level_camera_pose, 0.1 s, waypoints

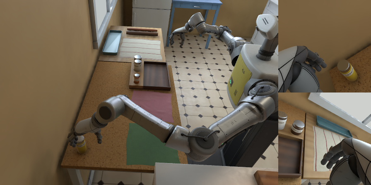R 310 679 1369, 0 100 0, -86 0 51, 54, tips 13 16 134, 25 85 135, 6 86 135, -11 86 132. L -188 718 518, 0 100 0, 100 0 3, 85, tips 10 0 134, 25 -101 136, 6 -101 135, -11 -103 131. Base. Camera 871, 3 65 76, 100 -5 0
R577670592500600500414500551054t500500500i500500500m500500500r500500500 L453679379500600500600500503085t500500500i500500500m500500500r500500500 B500500500

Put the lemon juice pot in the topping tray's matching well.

R577670592501600500414500551054 L453680379500600500600500503084t500499500 B496502481
